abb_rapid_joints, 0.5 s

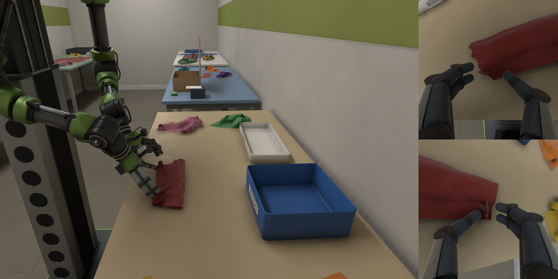R joints 5 -38 111 24 -52 47, 319 -246 42, 61 -34 -72, 11 -86 50, 26, tips 0 -22 145, 12 21 146, -12 21 147. L joints -71 -19 99 -19 -46 139, 297 -39 47, 68 16 -72, -17 -91 -37, 51, tips 0 35 146, 12 -33 146, -12 -33 147. Torso joints 733. Base. Camera 455 -946 524, 5 91 -40, 100 -5 0
T_ROB_R: MoveAbsJ [4.6,-38.4,110.7,24.0,-51.8,46.7], vmax, fine, tool0;
T_ROB_R: g_MoveTo 26.0;
T_ROB_R: Set_thumb [0.0,-22.0,145.4];
T_ROB_R: Set_index [11.5,21.0,146.4];
T_ROB_R: Set_middle [-11.5,21.1,146.6];
T_ROB_L: MoveAbsJ [-71.3,-19.0,99.2,-19.2,-46.2,138.5], vmax, fine, tool0;
T_ROB_L: g_MoveTo 50.9;
T_ROB_L: Set_thumb [0.0,35.0,145.7];
T_ROB_L: Set_index [11.5,-32.8,146.5];
T_ROB_L: Set_middle [-11.5,-33.2,146.9];
Set_torso [733.1];
Set_base [0.0,0.0,0.0];

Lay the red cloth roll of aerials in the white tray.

T_ROB_R: MoveAbsJ [8.5,-32.9,116.9,21.0,-70.9,52.9], vmax, fine, tool0;
T_ROB_R: Set_thumb [0.0,-22.2,145.4];
T_ROB_R: Set_index [11.5,21.3,146.3];
T_ROB_R: Set_middle [-11.5,21.4,146.5];
T_ROB_L: MoveAbsJ [-59.4,-16.2,105.8,6.7,-60.6,108.3], vmax, fine, tool0;
T_ROB_L: g_MoveTo 75.3;
T_ROB_L: Set_thumb [0.0,46.7,145.5];
T_ROB_L: Set_index [11.5,-45.7,146.3];
T_ROB_L: Set_middle [-11.5,-45.9,146.7];
Set_base [-0.1,0.1,0.0];
